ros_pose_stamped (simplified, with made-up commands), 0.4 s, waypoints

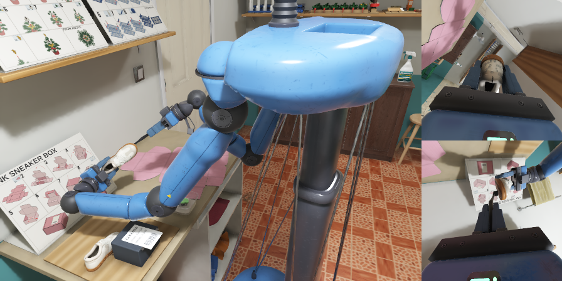R 514 71 314, 63 55 -54, -58 80 15, 9. L 620 212 202, 31 -95 4, 49 20 85, 45. Base. Camera -281 793 807, 51 -73 -46, -83 -56 -3
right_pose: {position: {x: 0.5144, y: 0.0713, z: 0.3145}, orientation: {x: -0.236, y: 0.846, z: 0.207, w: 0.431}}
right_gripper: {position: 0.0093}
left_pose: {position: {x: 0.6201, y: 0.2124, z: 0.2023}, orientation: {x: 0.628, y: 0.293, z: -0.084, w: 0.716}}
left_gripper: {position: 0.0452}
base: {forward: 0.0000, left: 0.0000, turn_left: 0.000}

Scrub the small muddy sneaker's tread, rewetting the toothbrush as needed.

right_pose: {position: {x: 0.4954, y: 0.0586, z: 0.3284}, orientation: {x: -0.236, y: 0.848, z: 0.208, w: 0.427}}
right_gripper: {position: 0.0000}
left_pose: {position: {x: 0.6211, y: 0.2119, z: 0.2018}, orientation: {x: 0.628, y: 0.295, z: -0.083, w: 0.715}}
left_gripper: {position: 0.0353}
base: {forward: 0.0002, left: 0.0002, turn_left: 0.000}
